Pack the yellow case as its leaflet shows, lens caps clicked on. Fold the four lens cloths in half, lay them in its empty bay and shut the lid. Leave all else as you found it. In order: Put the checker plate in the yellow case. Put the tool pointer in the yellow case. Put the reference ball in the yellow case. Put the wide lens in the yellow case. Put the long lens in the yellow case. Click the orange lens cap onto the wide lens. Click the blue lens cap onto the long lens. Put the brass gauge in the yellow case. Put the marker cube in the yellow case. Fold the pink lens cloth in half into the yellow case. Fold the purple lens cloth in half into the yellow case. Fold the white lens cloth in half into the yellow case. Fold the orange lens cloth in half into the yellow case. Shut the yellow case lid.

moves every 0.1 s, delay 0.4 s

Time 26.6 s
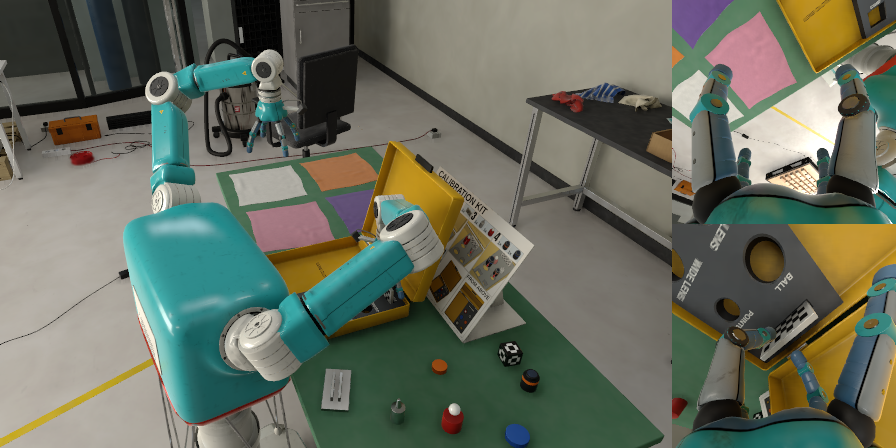C534 R525715509499600500594500535029t500479623i596500608m500521623r406500611e529638441 L451649573500600500551500414126t500573623i573500623m500427623r427500623e382616581

R491490491499494500500
R493493493500496500500m500502500r498500498
hold
hold
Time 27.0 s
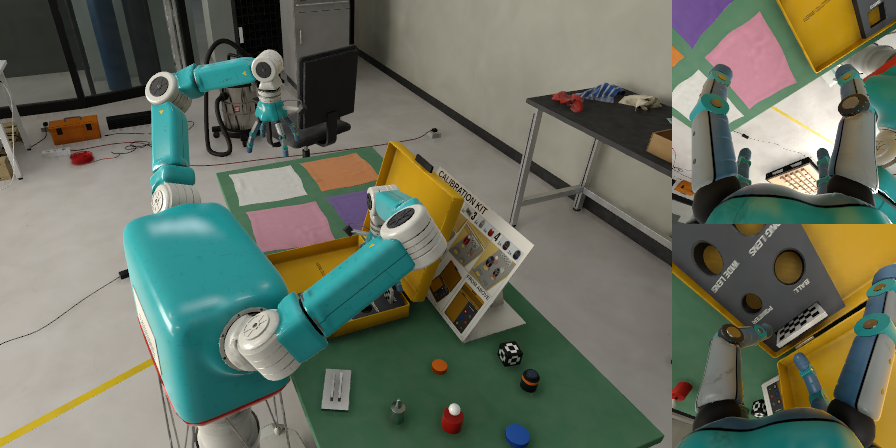C534 R521707504500600500589500545039t500474623i596500608m500526623r406500611e528631435 L451649573500600500551500414126t500573623i573500623m500427623r427500623e382616581

Rr498500498
hold
Rr497500497
Rt500494502i497500503m500506502r499500499
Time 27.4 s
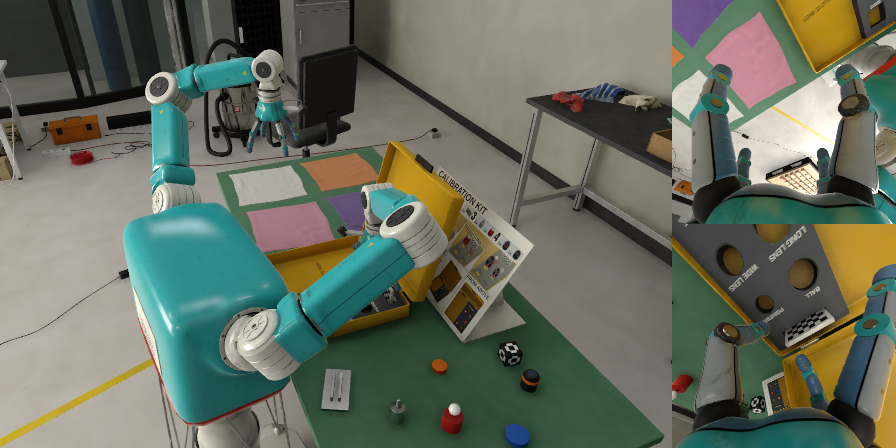C534 R518704501501600500586500551045t500471623i596500608m500529623r407500611e528629433 L451649573500600500551500414126t500573623i573500623m500427623r427500623e382616581

Rt500483504i489500508m500520504r506500505
Rt500466502i481500512m500534502r514500509
Rt500467499i480500512m500536498r517500509
Rt500474496m500526496r513500506
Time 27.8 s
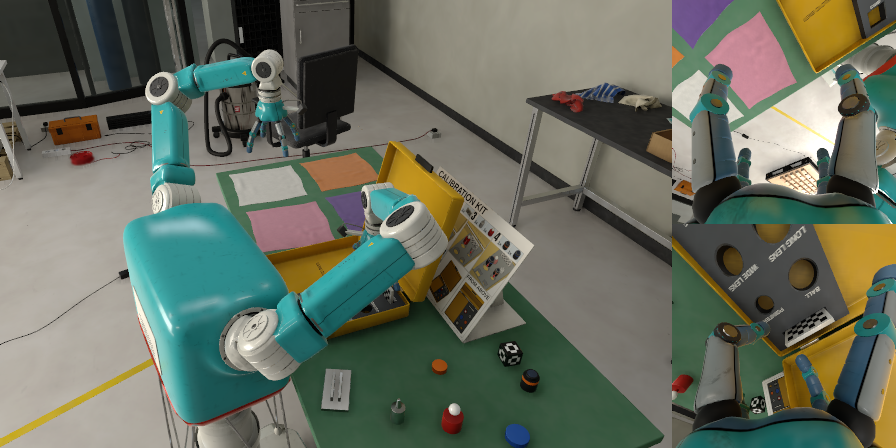C534 R518704501501600500586500550045t500471623i596500608m500529623r408500612e528629433 L451649573500600500551500414126t500573623i573500623m500427623r427500623e382616581

Rt500488497i492500504r506500502
Rt500494499r500500499
Rr497500497
R499498498500499500500t500504500i495500500m500497499r500500497
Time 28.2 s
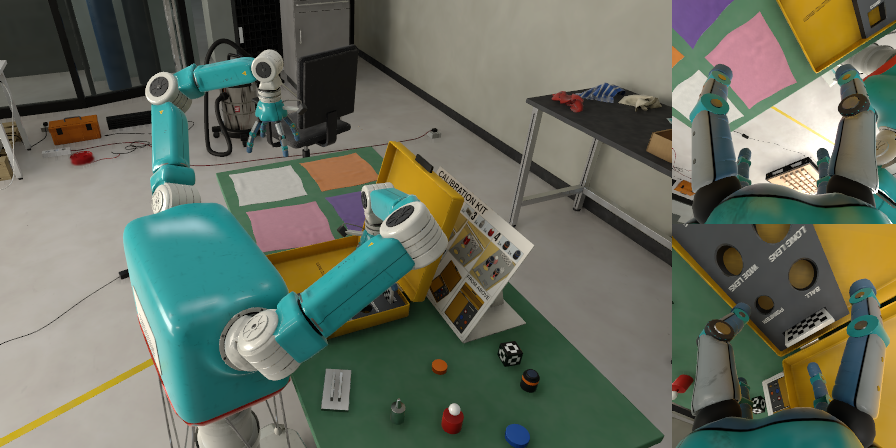C534 R518704501500600500586500550094t500446627i583500618m500553627r418500619e528629433 L451649573500600500551500414126t500573623i573500623m500427623r427500623e382616581

R500498494t500512500i488500500m500489500r509500498
R502498489500498500500i488500500m500489500r509500498
R504499483500497500500t500509499i489500500m500489500r509500499
R505499477500495500500t500507499i489500499m500489499r509500499
